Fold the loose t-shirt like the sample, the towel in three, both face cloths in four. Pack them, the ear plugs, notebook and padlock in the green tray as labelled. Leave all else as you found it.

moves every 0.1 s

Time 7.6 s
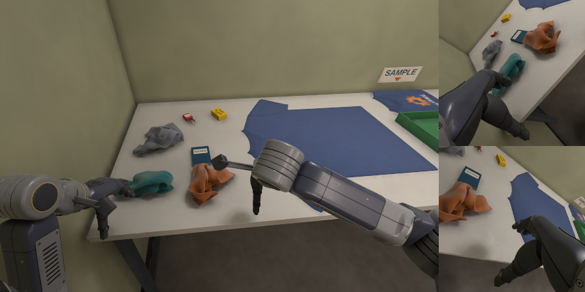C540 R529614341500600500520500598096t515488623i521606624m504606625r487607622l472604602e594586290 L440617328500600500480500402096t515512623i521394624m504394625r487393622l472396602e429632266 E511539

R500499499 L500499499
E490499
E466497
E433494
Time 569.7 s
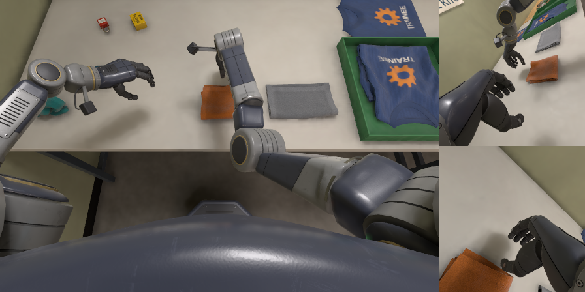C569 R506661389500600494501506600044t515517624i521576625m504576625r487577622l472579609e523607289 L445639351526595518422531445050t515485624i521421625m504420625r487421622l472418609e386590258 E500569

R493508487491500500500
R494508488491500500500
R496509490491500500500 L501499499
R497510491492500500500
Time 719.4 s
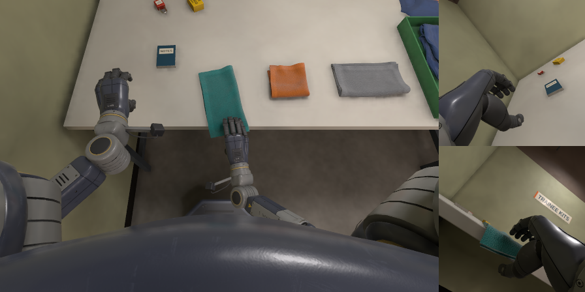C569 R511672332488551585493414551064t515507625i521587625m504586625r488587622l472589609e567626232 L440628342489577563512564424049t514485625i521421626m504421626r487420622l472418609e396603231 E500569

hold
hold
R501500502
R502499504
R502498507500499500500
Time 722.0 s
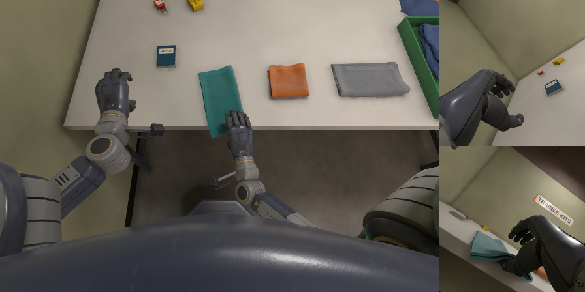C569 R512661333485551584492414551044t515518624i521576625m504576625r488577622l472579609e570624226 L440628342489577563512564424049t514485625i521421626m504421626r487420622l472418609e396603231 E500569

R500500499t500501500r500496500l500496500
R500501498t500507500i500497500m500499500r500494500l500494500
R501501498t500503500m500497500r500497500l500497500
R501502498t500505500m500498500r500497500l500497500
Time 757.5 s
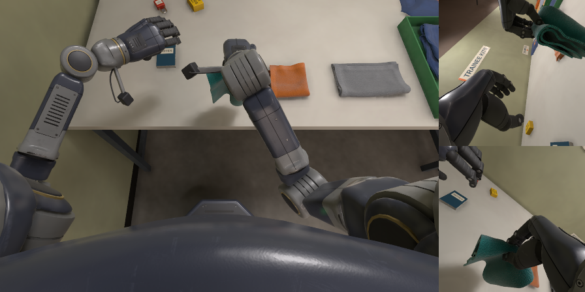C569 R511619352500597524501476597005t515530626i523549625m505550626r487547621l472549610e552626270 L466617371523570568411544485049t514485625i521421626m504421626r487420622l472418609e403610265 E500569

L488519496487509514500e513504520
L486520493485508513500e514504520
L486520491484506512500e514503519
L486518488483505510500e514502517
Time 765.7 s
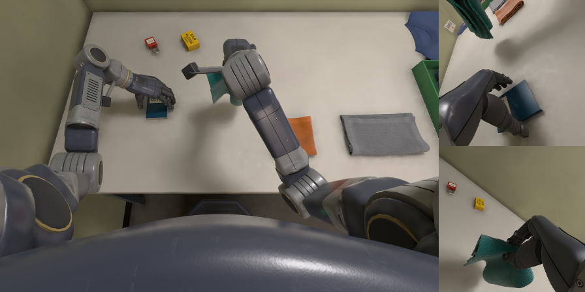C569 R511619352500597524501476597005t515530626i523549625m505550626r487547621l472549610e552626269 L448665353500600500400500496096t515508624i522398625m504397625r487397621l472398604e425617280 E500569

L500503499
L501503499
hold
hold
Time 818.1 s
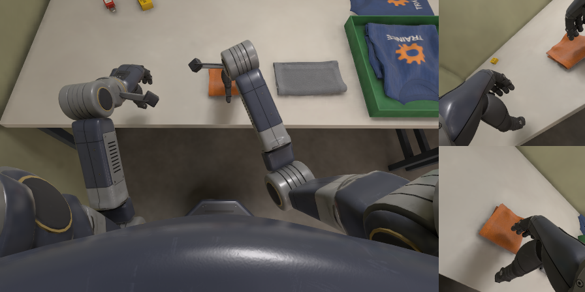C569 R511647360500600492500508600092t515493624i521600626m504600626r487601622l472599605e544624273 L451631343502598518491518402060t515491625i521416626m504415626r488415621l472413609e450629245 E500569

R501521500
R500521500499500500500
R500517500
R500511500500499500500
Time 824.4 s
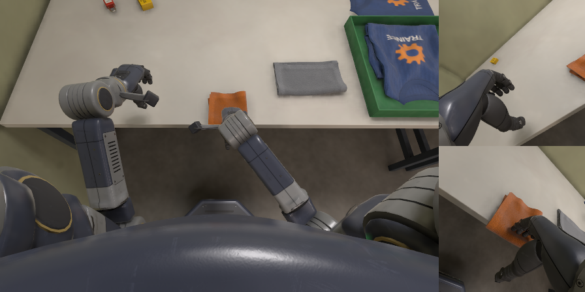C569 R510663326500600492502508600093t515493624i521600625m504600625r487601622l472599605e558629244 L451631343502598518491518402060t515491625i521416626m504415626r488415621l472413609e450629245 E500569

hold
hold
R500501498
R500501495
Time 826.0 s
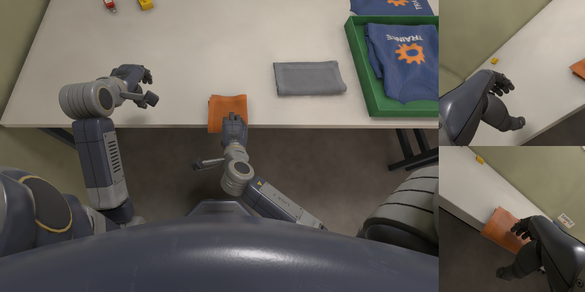C569 R510666326500592540501460592078t516502625i521595626m504595625r487593622l472594607e570625230 L451631343502598518491518402060t515491625i521416626m504415626r488415621l472413609e450629245 E500569

R500504504514500500500t500507500i500496500m500497500r500497500l500498501
R500504505514500500500t499496499i500499499m500499500r500501500l500501500
R500504505514500500500t500502500m500497500r500501500l500499500
R500504506514500500500t500509500i500496500m500495500l500501500
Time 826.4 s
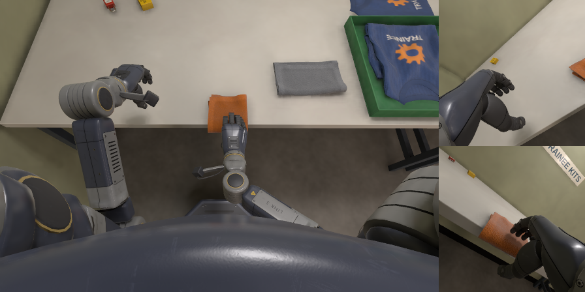C569 R510667329501582558501442582073t515504625i521592625m504592625r487592622l472592608e571625230 L451631343502598518491518402060t515491625i521416626m504415626r488415621l472413609e450629245 E500569

R500504507514500500500t499500500i500499500m500499500r500498500l500499500
R501505508514500500500t500505500i500496500m500498500
R501505509514500500500t500497500i500497500m500498501r500496500l500499500
R500505510513500500500t500503500i500499500m500498500
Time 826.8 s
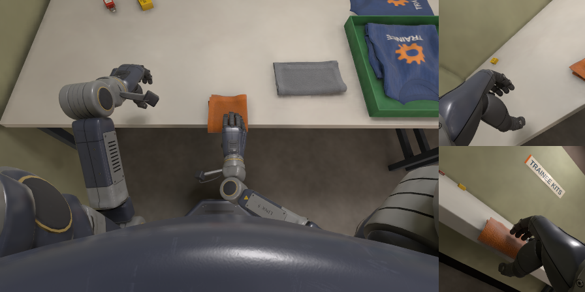C569 R510669333501568574501426568064t515509625i521588625m504589625r487590622l473587610e569626234 L451631343502598518491518402060t515491625i521416626m504415626r488415621l472413609e450629245 E500569

R500504510513500500500t500499500i500497500m500497500r500497500l499501500
R500501507510500501500t500503500m500499500r500498500
R500496504507500501500t500510499i500494500m500497500r500497500l499501499
R501490502504500500500t500500499i500499500m500499500
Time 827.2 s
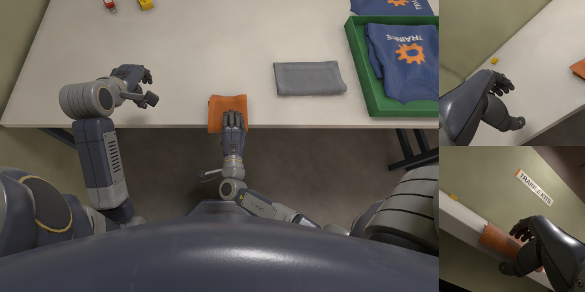C569 R510669337500555583501417555058t515513625i521585625m504586625r487586622l473587610e566627238 L451631343502598518491518402060t515491625i521416626m504415626r488415621l472413609e450629245 E500569

R501486501502500500500t500507499i500494500m500495500r500495500l500496499
R501485500t500497500i500497500m500497500r500497500l500498500
R500486499t500504500i500498500m500499500r500495500l500495500
R500489499t501512499i500495500m500497500r500495500l500495500
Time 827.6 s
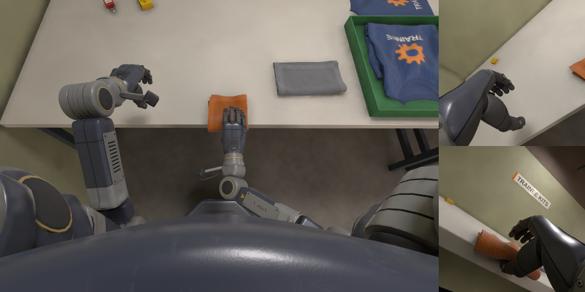C569 R510663337500554584501416554052t515515624i521581625m504583625r487582622l473584609e567627236 L451631343502598518491518402060t515491625i521416626m504415626r488415621l472413609e450629245 E500569

R501492499t500501500i500499500m500499500r500495500l500495500
Rt500496500m500497500r500501500l500501500
Rr500502500
hold
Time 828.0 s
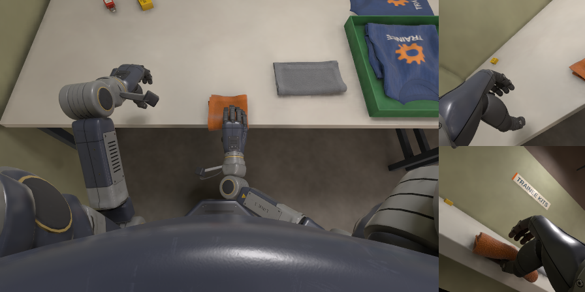C569 R511661337501554584501416554049t515516624i521579626m504580625r487579622l473581609e568627235 L451631343502598518491518402060t515491625i521416626m504415626r488415621l472413609e450629245 E500569

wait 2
Rt500501500r500497500l500497500
R500500498t500506500i500497500m500498500r500494500l500494500
R500501498t500504500m500496500r500497500l500498500
R500502498t500505500m500498500r500497500l500497500
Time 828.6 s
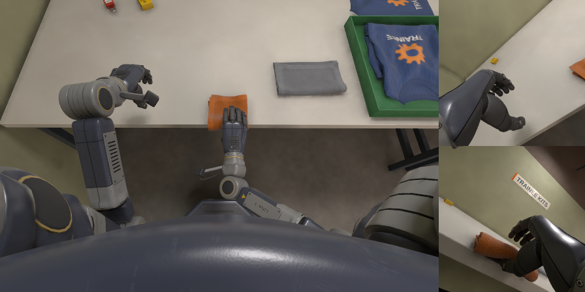C569 R511661337501554584501416554045t515518624i521577626m504578625r487575622l473577609e568627235 L451631343502598518491518402060t515491625i521416626m504415626r488415621l472413609e450629245 E500569

R499501498t501513498i500492499m500496499r500497500l500497500
R500501498t500504500i500495500m500495500r500495500l500496500
R500501498501500499500t499502501i500495500r500496500l500496500
R500502498t499500501i500496500m500496500r500495500l500495500
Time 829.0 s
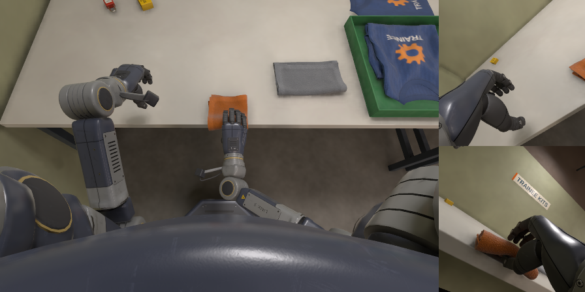C569 R510662337501554584501416554033t515524624i521571625m504573625r487571622l472573609e568627236 L451631343502598518491518402060t515491625i521416626m504415626r488415621l472413609e450629245 E500569

R500501498t500503500i500495500m500495500
R500501498t500505500i500495500m500495500r500495500l500495500
R500501497i500496500m499495500
R500501498t500503500i500498500m500499500r500495500l500495500
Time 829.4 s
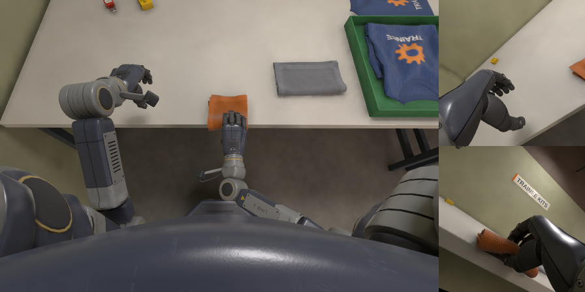C569 R510663336501553585500415553023t515528624i521565625m504567625r487565622l472568609e568627236 L451631343502598518491518402060t515491625i521416626m504415626r488415621l472413609e450629245 E500569

R500501498t501512497i500494499m500497499r500495500l500495500
R500501498t502522493i500488497m500494498l500495500
R500502498t503526489i499486495m500492497r500497500
R500501498t502520491i499488496m500493498r500497500l500497500
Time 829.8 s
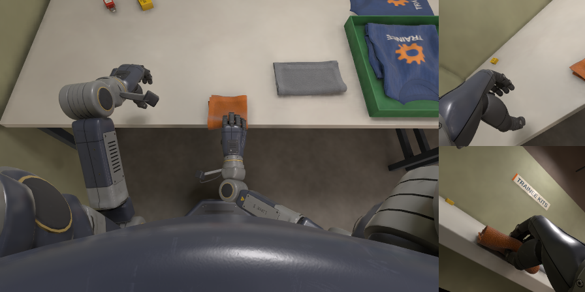C569 R510664335501553585500415553008t516539622i521560624m504562624r487561622l472562609e568627236 L451631343502598518491518402060t515491625i521416626m504415626r488415621l472413609e450629245 E500569

R500501498t502519492i499488496
R500501498i500487496m500495499
R500501498t502519492m500494499r500498500l500498500
R500501498501501500500t502520491i500486495m500493498r500498500
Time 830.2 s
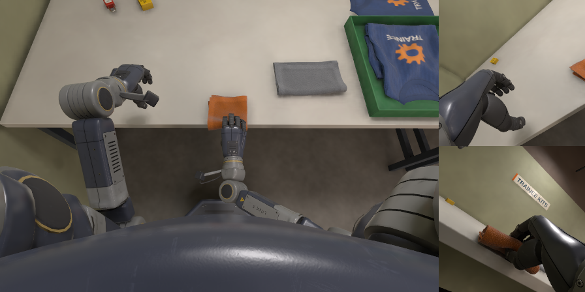C569 R510664335501553585500415553007t516539622i521560625m504561624r487558622l472560609e568627236 L451631343502598518491518402060t515491625i521416626m504415626r488415621l472413609e450629245 E500569

Rt502521491i499486495r500498500l500498500
R501500499500500500500i499485495r500498500
R501500499
Rm501493498l500499500
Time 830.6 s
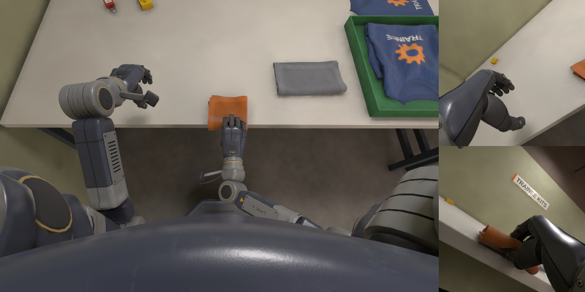C569 R510665335501553585501415553006t516539622i520560625m504560625r487556622l472557609e567627237 L451631343502598518491518402060t515491625i521416626m504415626r488415621l472413609e450629245 E500569

Rt502522491r500498499
Rt502522490i500485494
Rt502523490i500484494m500493497l501499500
Rm500492497
hold
Rt502523490r500498500l500499500
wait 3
R500495500498500500500
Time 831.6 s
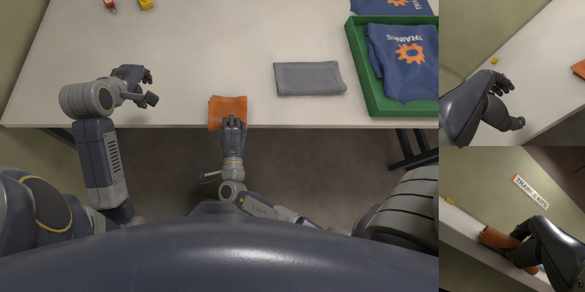C569 R510665335501553585501415553006t516539623i522560625m504560625r487554622l473556609e567627237 L451631343502598518491518402060t515491625i521416626m504415626r488415621l472413609e450629245 E500569

R501490501496500500500
R501484503494500500500
R501480505492500500500
R501479506491500500500
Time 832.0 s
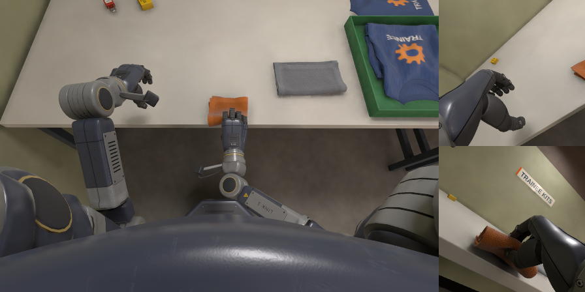C569 R511658337502562578501422562006t516539623i522559625m504559625r487554622l473556609e569626233 L451631343502598518491518402060t515491625i521416626m504415626r488415621l472413609e450629245 E500569

R500479507491500500500
R500480508491500500500
R500480509491500500500t502524489
R500480510490500501500i498484494
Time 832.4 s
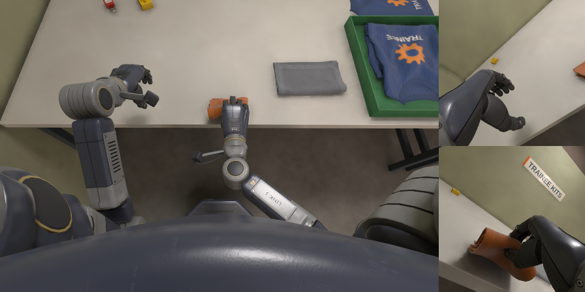C569 R511650340501573569501431573006t516539623i522559625m504559625r487554622l473556609e568626232 L451631343502598518491518402060t515491625i521416626m504415626r488415621l472413609e450629245 E500569

R500480511489500500500
R500481511490500500500
R501482511490500500500
R501482512489499500500i500484494l500499500
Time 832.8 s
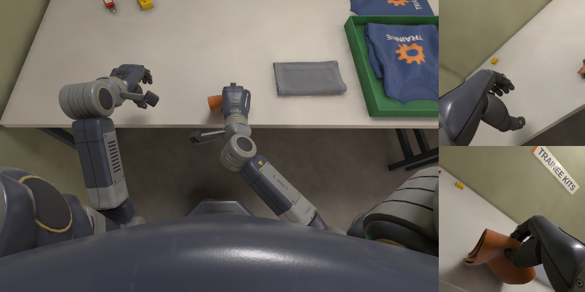C569 R511642345501583556501444583006t516539623i520559625m504559625r487554622l473555609e564627236 L451631343502598518491518402060t515491625i521416626m504415626r488415621l472413609e450629245 E500569

R500482512489498500500
R500482511489498499500m501492497
R501483511489498499500
R501484511489497500500
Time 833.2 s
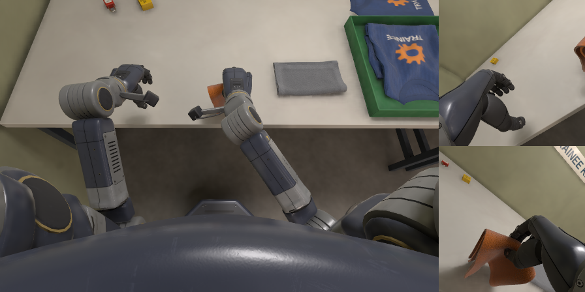C569 R511635350500591541498459591005t516538623i521559625m504558625r487554622l473555609e557629246 L451631343502598518491518402060t515491625i521416626m504415626r488415621l472413609e450629245 E500569

R501484511489497500500r500499500
R501483510489497499500
R502483509489497499500t502525489
R502484508489496499500
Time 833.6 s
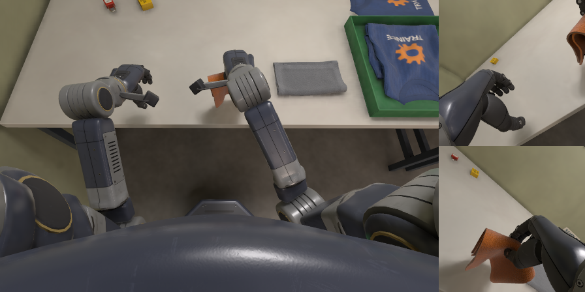C569 R511628354499597526493474596005t516538623i520558625m504558625r487553622l473555609e550628258 L451631343502598518491518402060t515491625i521416626m504415626r488415621l472413609e450629245 E500569

R502484508490495499500
R502484507490495499500i500484494
R502485506490495499500
R502488505492496499500i499484494
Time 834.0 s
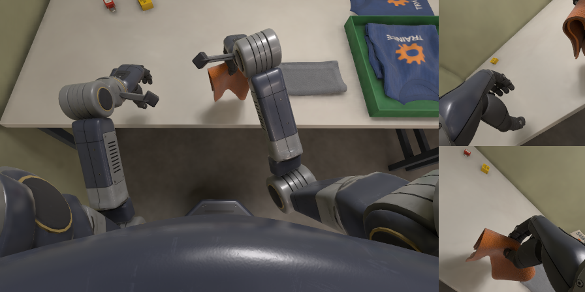C569 R512622357499599511486489598005t517538624i522558625m505558625r487553622l473555609e544624272 L451631343502598518491518402060t515491625i521416626m504415626r488415621l472413609e450629245 E500569

R501491503495497499500
R501494500497499500500r500499500
R501498499t502526488
hold
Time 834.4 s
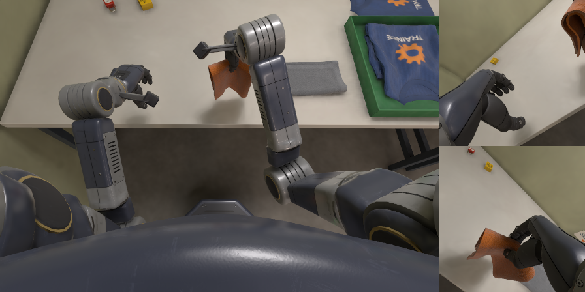C569 R512620358499600507484493598005t517538624i521558625m504558625r487552622l473555609e543622276 L451631343502598518491518402060t515491625i521416626m504415626r488415621l472413609e450629245 E500569

hold
hold
hold
hold
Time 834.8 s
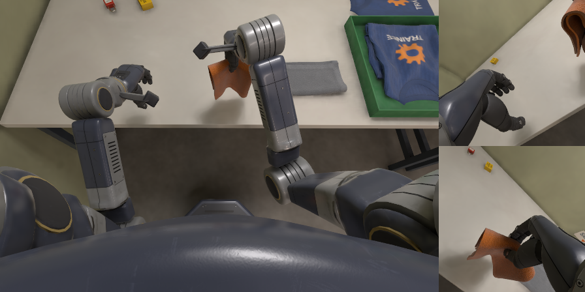C569 R512620358499600507484493598005t517538624i521558625m504558625r487552622l473555609e543622276 L451631343502598518491518402060t515491625i521416626m504415626r488415621l472413609e450629245 E500569

hold
hold
hold
B500499500
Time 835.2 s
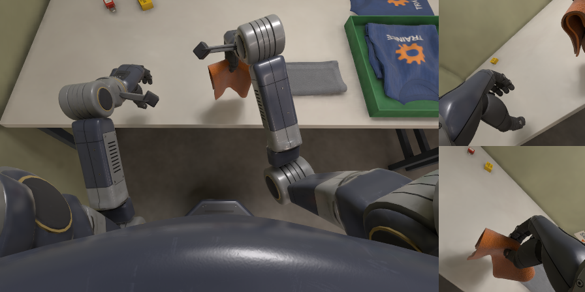C569 R512620358499600507484493598005t517538624i521558625m504558625r487552622l473555609e543622276 L451631343502598518491518402060t515491625i521416626m504415626r488415621l472413609e450629245 E500569

B501495500
B501490500
B501485500
B502481500
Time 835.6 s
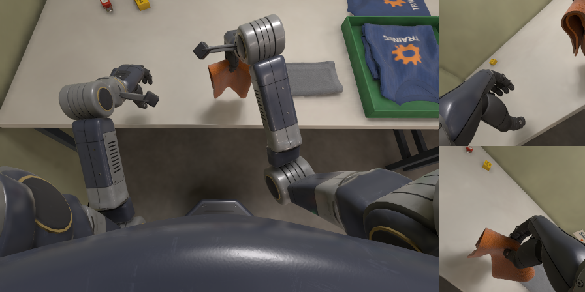C569 R513620358499600507484493598005t517538624i521558625m504558625r487552622l473555609e543622276 L451631343502598518491518402060t515491625i521416626m504415626r488415621l472413609e450629245 E500569

B503477500
B503472500
B503468500
B504464501
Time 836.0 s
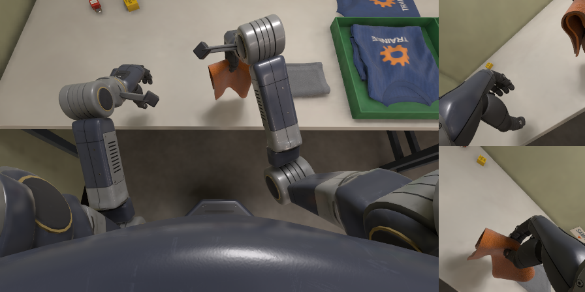C569 R512620358499600507484493598005t517538624i521558625m504558625r487552622l473555609e542622276 L451631343502598518491518402060t515491625i521416626m504415626r488415621l472413609e449629245 E500569

B504460501
B504456500
B505452500
B505449500
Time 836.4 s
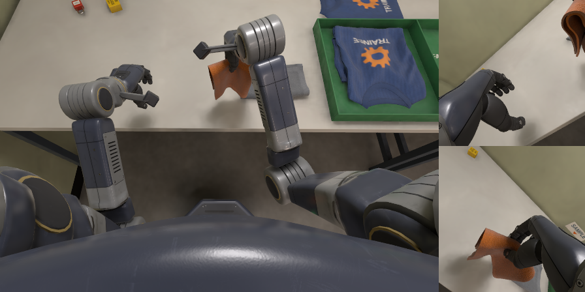C569 R512620358499600507484493598005t517538624i521558625m504558625r487552622l473555609e541622276 L451631343502598518491518402060t515491625i521416626m504415626r488415621l472413609e448629245 E500569

B506446501
B506443501
B506440500
B506437500
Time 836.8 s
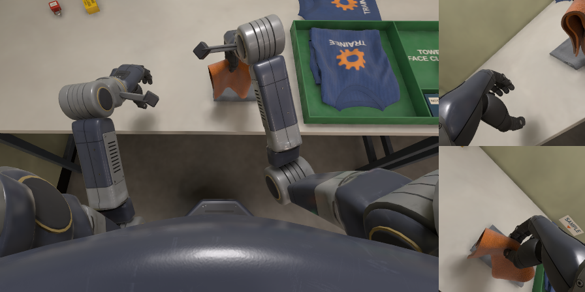C569 R512620358499600507484493598005t517538624i521558625m504558625r487552622l473555609e540622276 L451631343502598518491518402060t515491625i521416626m504415626r488415621l472413609e447629244 E500569

B507435501
B507433501
B507431500
B508430500
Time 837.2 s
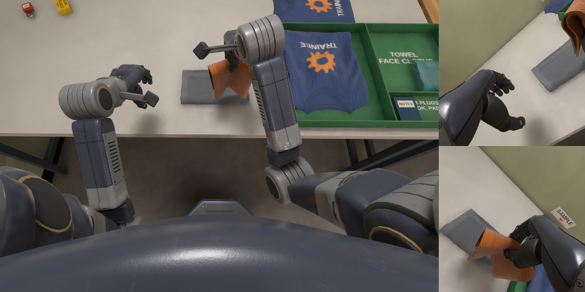C569 R512620358499600507484493598005t517538624i521558625m504558625r487552622l473555609e539622276 L451631343502598518491518402060t515491625i521416626m504415626r488415621l472413609e446629244 E500569

B508429500
B507428501
B507427501
B508426500
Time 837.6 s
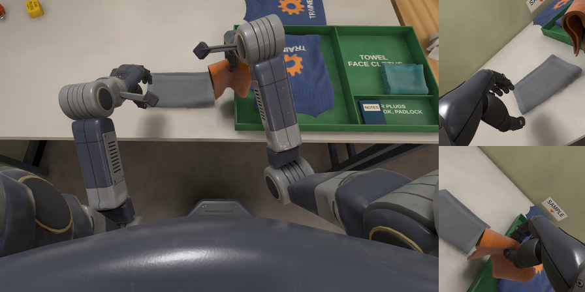C569 R512620358499600507484493598005t517538624i521558625m504558625r487552622l473555609e539622276 L451631343502598518491518402060t515491625i521416626m504415626r488415621l472413609e446629244 E500569

B508426500
B507427501
B507427501
B508428500
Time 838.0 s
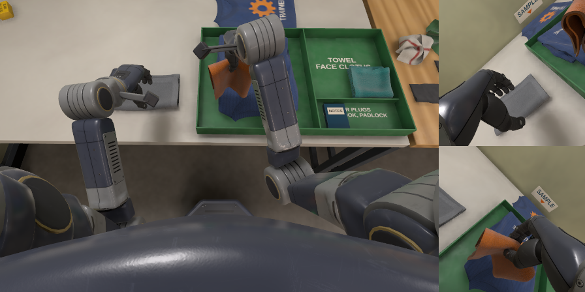C569 R512620358499600507484493598005t517538624i521558625m504558625r487552622l473555609e539622276 L451631343502598518491518402060t515491625i521416626m504415626r488415621l472413609e446629244 E500569

B508429500
B507431501
B507432501
B507434500
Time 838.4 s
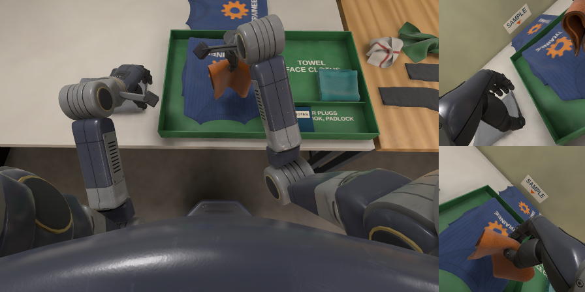C569 R512620358499600507484493598005t517538624i521558625m504558625r487552622l473555609e539622276 L450631343502598518491518402060t515491625i521416626m504415626r488415621l472413609e446629244 E500569

B507436500
B506438501
B506441501
B506444500
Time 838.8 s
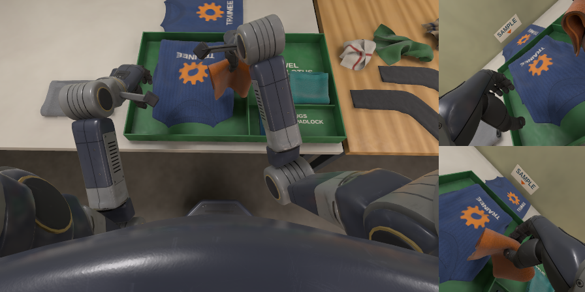C569 R512620358499600507484493598005t517538624i521558625m504558625r487552622l473555609e539622276 L450631343502598518491518402060t515491625i521416626m504415626r488415621l472413609e446629245 E500569

B506448500
B505451501
B504454501
B504457500
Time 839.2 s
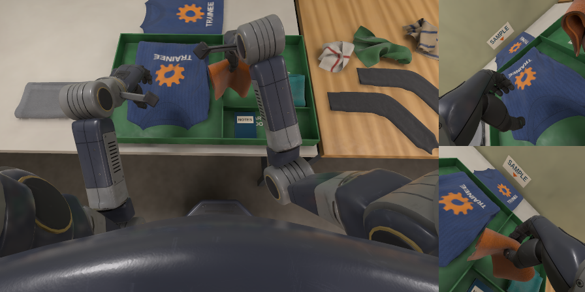C569 R512620357499600507484493598005t517538624i521558625m504558625r487552622l473555609e540622276 L450631342502598518491518402060t515491625i521416626m504415626r488415621l472413609e447629244 E500569

B504462500
B504466500
B503470500
B503474500
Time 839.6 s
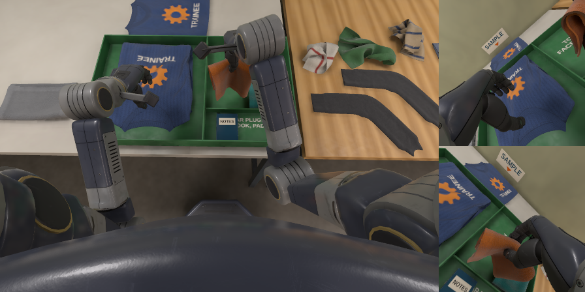C569 R512620358499600507484493598005t517538624i521558625m504558625r487552622l473555609e541622276 L450631342502598518491518402060t515491625i521416626m504415626r488415621l472413609e448629245 E500569

B502479500
B502483500
B501487500
B501492501
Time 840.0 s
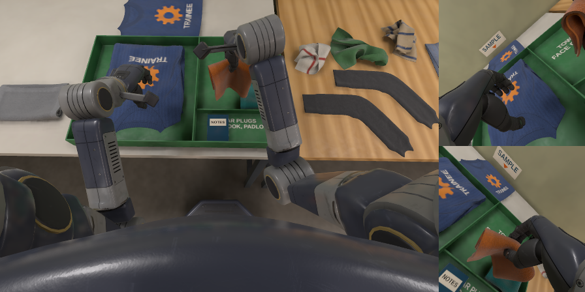C569 R512620358499600507484493598005t517538624i521558625m504558625r487552622l473555609e542622276 L450631342502598518491518402060t515491625i521416626m504415626r488415621l472413609e449629245 E500569

hold
hold
hold
hold
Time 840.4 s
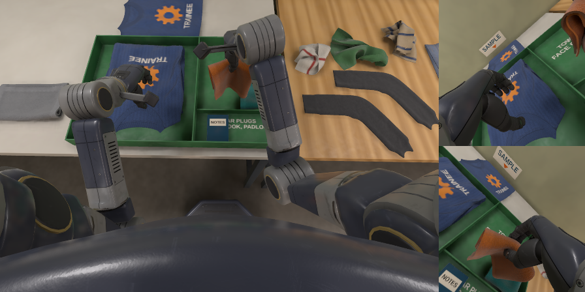C569 R512620358499600507484493598005t517538624i521558625m504558625r487552622l473555609e543622276 L451631343502598518491518402060t515491625i521416626m504415626r488415621l472413609e450629245 E500569

hold
hold
R501500502
R500500506
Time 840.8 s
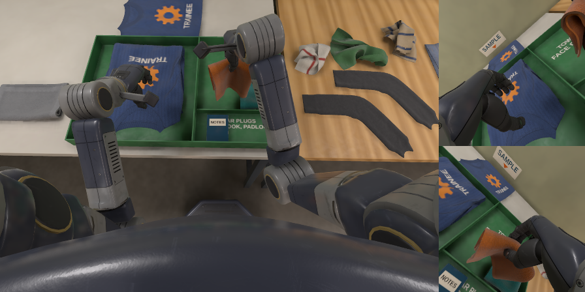C569 R512620359499600507484493598005t517538624i521558625m504558625r487552622l473555609e543622277 L450631343502598518491518402060t515491625i521416626m504415626r488415621l472413609e450629245 E500569

R499501510
R499502513499501500500
R500502514
R500502514
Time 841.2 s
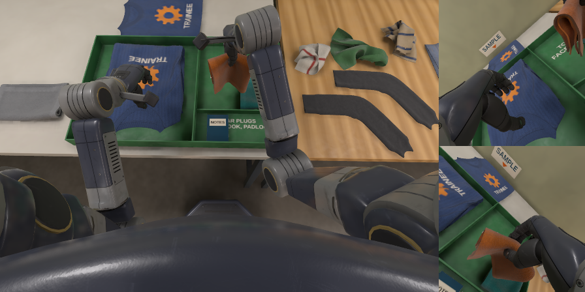C569 R512622364499600506485494599005t517538624i521558625m504558625r487552622l473555609e542620280 L451631343502598518491518402060t515491625i521416626m504415626r488415621l472413609e450629245 E500569

R499502514
R499502514
R499503514499501500500
R500503514
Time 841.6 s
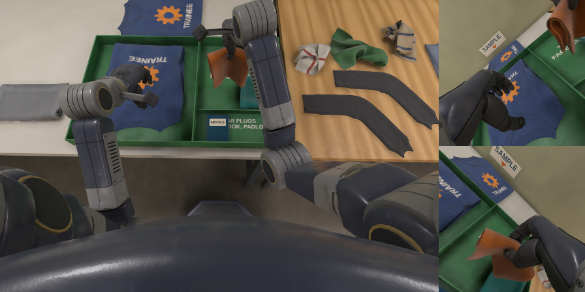C569 R511623371499600505486495599005t517538624i521558625m504558625r487552622l473555609e541618284 L451631343502598518491518402060t515491625i521416626m504415626r488415621l472413609e450629245 E500569

R500503514
R499503513
R499503513500501500500
R499504513
